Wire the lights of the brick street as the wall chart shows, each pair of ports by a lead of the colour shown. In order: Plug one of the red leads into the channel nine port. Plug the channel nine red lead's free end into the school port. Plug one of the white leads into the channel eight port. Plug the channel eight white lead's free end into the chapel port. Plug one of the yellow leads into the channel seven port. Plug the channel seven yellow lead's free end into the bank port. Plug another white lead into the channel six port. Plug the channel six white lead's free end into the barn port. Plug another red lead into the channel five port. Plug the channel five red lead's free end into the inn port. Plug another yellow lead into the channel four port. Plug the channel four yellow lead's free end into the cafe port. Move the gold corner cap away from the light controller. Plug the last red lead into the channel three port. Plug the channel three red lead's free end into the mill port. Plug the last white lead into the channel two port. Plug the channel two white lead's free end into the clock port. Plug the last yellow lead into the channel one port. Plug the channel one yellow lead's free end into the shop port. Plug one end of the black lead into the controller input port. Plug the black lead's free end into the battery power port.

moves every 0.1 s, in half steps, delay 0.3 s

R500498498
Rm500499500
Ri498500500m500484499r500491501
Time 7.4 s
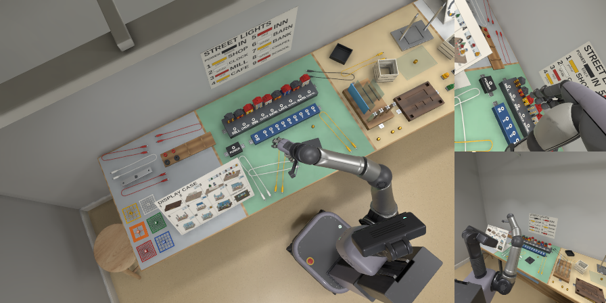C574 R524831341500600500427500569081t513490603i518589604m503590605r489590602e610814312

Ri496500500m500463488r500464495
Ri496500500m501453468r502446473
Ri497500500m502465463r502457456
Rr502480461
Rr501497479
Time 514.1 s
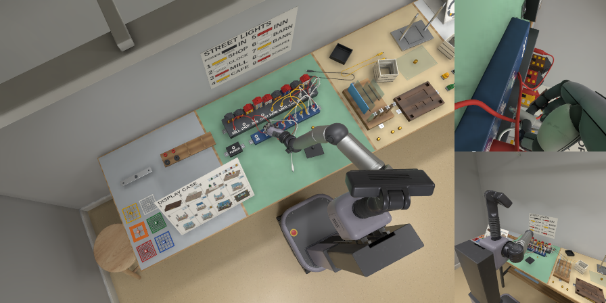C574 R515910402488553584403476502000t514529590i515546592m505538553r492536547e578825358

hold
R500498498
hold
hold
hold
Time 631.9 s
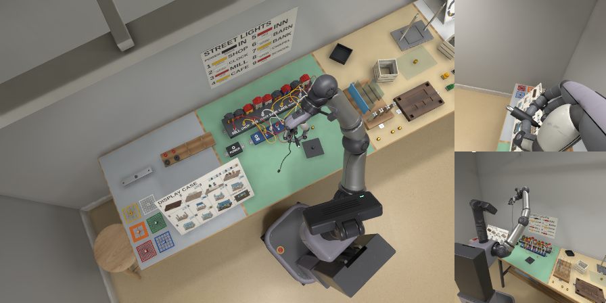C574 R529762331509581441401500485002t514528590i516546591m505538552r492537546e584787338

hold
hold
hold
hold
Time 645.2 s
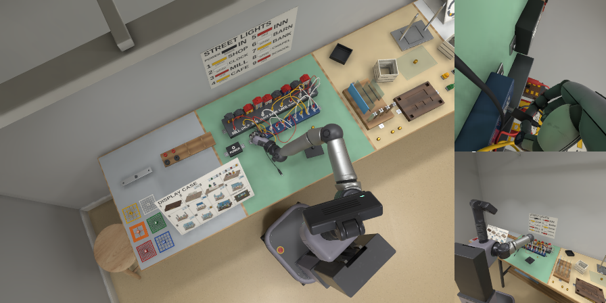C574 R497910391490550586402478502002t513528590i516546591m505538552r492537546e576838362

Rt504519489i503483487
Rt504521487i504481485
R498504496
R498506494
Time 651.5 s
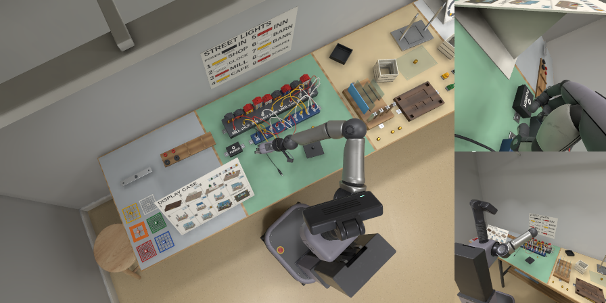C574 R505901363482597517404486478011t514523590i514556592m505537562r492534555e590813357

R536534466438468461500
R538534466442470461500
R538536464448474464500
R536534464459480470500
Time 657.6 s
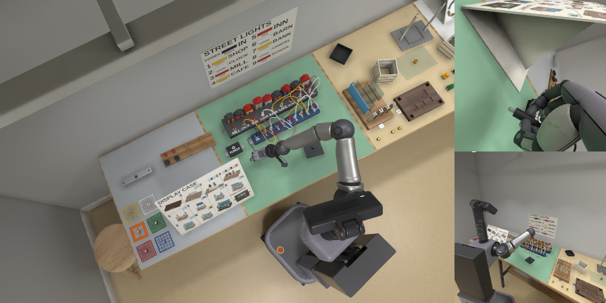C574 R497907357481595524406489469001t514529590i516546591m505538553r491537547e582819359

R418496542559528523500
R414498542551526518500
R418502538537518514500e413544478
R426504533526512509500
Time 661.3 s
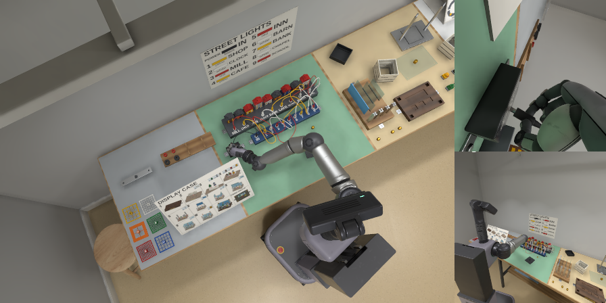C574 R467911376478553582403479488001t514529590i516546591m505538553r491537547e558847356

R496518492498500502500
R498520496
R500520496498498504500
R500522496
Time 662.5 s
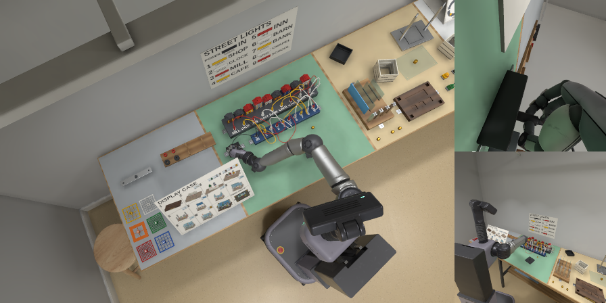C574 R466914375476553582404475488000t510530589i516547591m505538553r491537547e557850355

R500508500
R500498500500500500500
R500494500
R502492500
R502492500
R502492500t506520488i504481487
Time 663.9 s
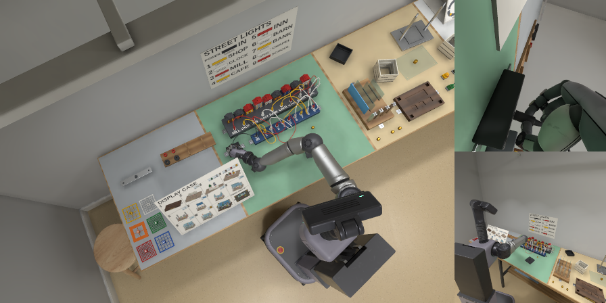C574 R466913375476552582404475488001t512528590i516546592m505538552r491537546e558849355

Rt500498500i500501500r500500499
Rt500497500i500503500
R502496496t500497499i500504499
R502490492498500500500t500493500i499509499m500499503r500499502
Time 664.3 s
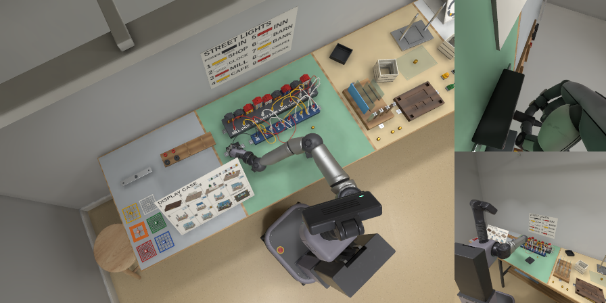C574 R466913375476552582404475488002t512528591i516546592m505538552r491537547e558849355

R503474486492498500500t502496500i499508499m500498506r500498505e516484509
R501456480486496497500t502500500i499505500m500499507r500498506
R501428478478494497500t501495500i498508500m500499506r500498506
R501400478468490497500t499488502i498515502m500500504r500499505
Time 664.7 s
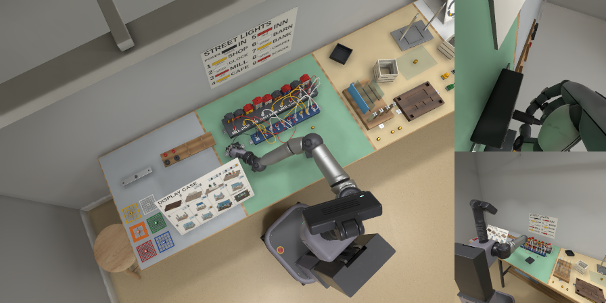C574 R466912375476553582404475488009t512523590i516551591m505538553r491536546e558848356

R503372482466490496500t499483508i498521511m500500503e543400512
R503352486470492497500t500483512i499524513e546390504
R501342488480494499500t502479510i500517509e538386492
R500338490e533388482
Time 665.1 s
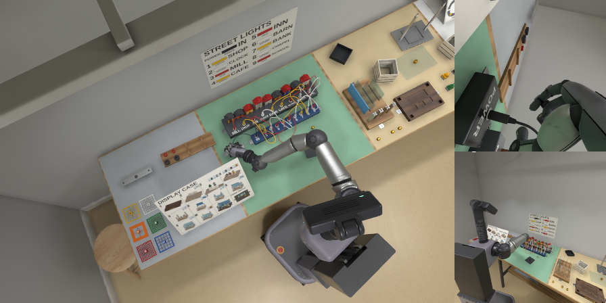C574 R466905373475560576404475488016t513519590i514559591m505536560r492534553e562840358

R500356494t500491501i501503500e525404477
R500386496t499497499e519426479
R500426496t499499500i500502499e511454484
R498460498
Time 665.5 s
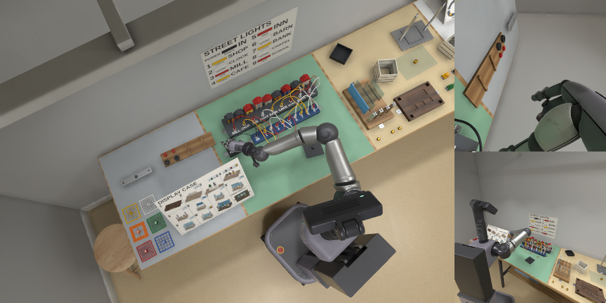C574 R467879370473571565404475488057t514492604i512587604m505536562r492534555e568822358

R498484498
hold
R500498498
hold
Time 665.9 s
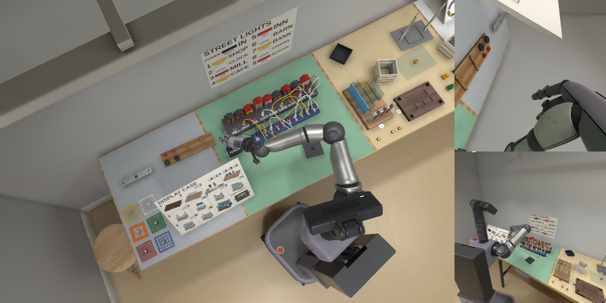C574 R467864370473572564404475488061t513489603i513589604m505536562r492534555e571812355

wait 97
R508498492498500498500
R519498487494498498500
R539498478486496497500
R560498469480496497500
R578498460476494497500e580492508
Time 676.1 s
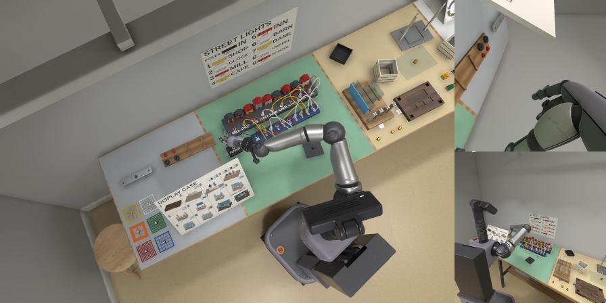C574 R467863370473572564404475488061t513489603i513589604m505536562r492534555e571812355

R590498454472492497500
R594498452470492497500
R596498450468492497500
R590498450470492497500
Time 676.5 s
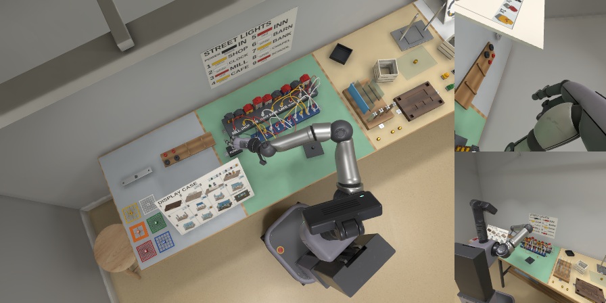C574 R475863366473578557404475488061t513489603i513589604m505536562r492534555e580810355

R580498454472494497500e589506488
R562498465478494497500
R543500476484496497500
R523500485
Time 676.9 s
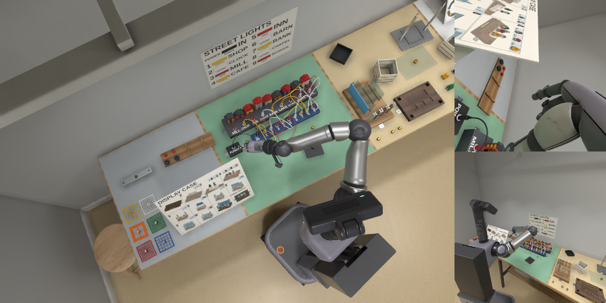C574 R491863358472587541404475488061t513489603i513589604m505536562r492534555e596809355

hold
hold
hold
hold
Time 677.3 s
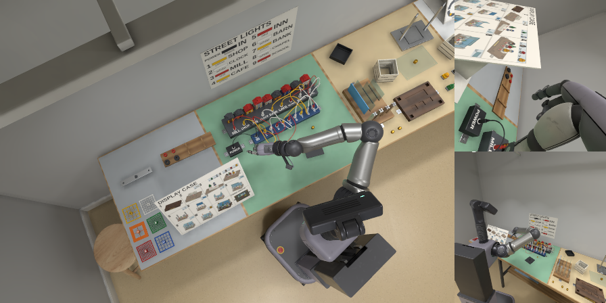C574 R500863353472591532404474488061t513489603i513589604m505536562r492534555e606810354

hold
hold
hold
hold
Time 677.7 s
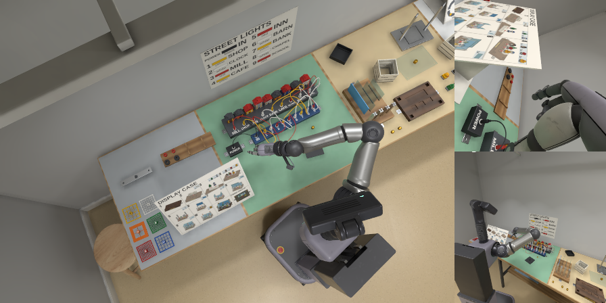C574 R500864353472591531404475488061t513489603i513589604m505536562r492534555e606810354

hold
hold
hold
hold
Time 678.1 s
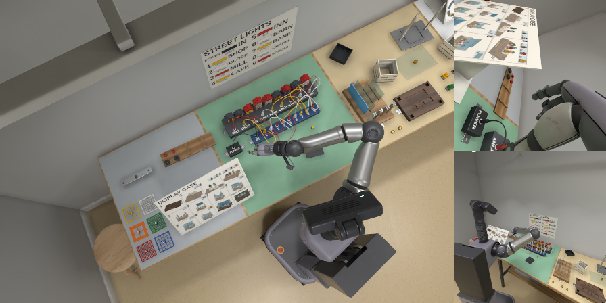C574 R500864353472591531404475488061t513489603i513589604m505536562r492534555e606810353

hold
hold
hold
hold
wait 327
done
